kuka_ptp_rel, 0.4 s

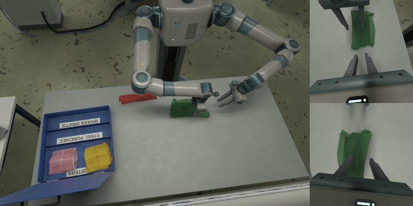R joints 86 12 -95 98 85 -85 1, 554 33 938, 0 -1 -100, 100 -9 0, 67. L joints 79 56 -83 116 96 -69 -33, 537 198 981, 0 -42 -91, -100 -1 0, 29. Torso joints 753. Base. Camera 1030 -316 2045, -45 8 -89, 11 99 4

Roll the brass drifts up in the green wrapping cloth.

R: PTP_REL {A1 -0.81, A2 -0.17, A3 -0.46, A4 -0.47, A5 -0.83, A6 0.54, A7 -0.17}
